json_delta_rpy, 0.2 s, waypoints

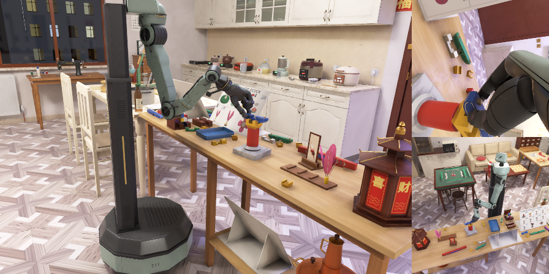R 471 -379 200, 26 -56 -79, 91 42 0, 4, tips 20 38 149, 21 70 150, 8 52 79, -13 50 70. Base. Camera -231 -1714 556, 32 89 -31, 94 -33 2

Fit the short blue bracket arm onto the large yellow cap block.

{"arm": {"position": {"x": -0.3, "y": 0.2, "z": -5.1}, "rotation": {"roll": 0.0, "pitch": 0.0, "yaw": 0.5}, "grip": 0.00, "thumb": {"thumb_x": 3.7, "thumb_y": 27.9, "thumb_z": -9.9}, "index": {"index_x": 4.9, "index_y": -27.9, "index_z": -11.9}, "middle": {"middle_x": -0.1, "middle_y": 0.0, "middle_z": 0.6}, "ring": {"ring_x": 0.0, "ring_y": -0.5, "ring_z": 0.5}}, "base": {"forward": 0.1, "left": 0.0, "turn_left": 0.0}}
